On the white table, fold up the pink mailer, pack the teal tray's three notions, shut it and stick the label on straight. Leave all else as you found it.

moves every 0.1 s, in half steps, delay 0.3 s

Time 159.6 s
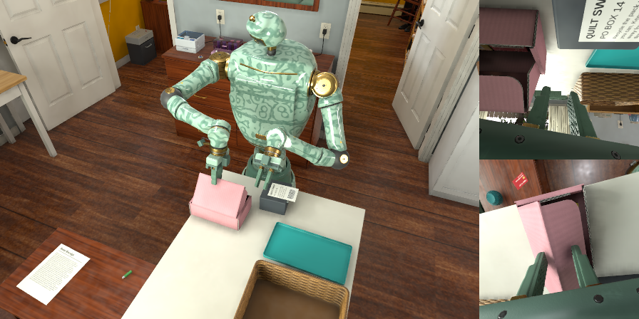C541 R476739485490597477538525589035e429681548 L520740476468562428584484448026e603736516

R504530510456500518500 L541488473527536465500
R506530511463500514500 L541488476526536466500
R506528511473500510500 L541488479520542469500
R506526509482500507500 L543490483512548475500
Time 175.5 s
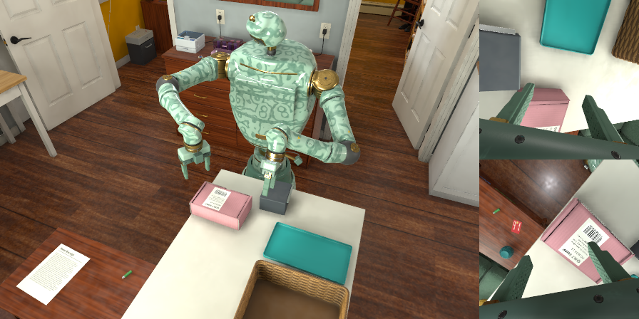C541 R458726483500600500586500551080e427668549 L525732465485593466463463415070e601707491

done
